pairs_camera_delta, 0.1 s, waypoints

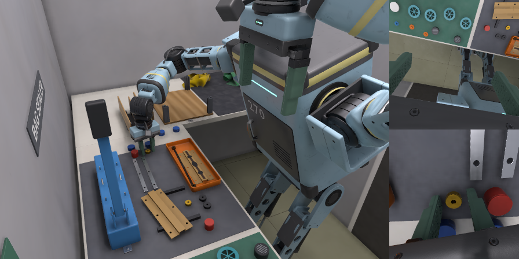R -197 87 1180, 2 84 54, -85 30 -44, 35. L 113 -62 450, 1 85 52, -37 -48 79, 110. Base. Camera 1529, -1 -85 -53

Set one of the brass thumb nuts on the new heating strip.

R: position x=+0 y=+2 z=+1 | L: position x=+0 y=+0 z=+0 rotation rx=+0.0 ry=+0.0 rz=+0.1 | base forward=+0 left=+1 turn_left=+0.0
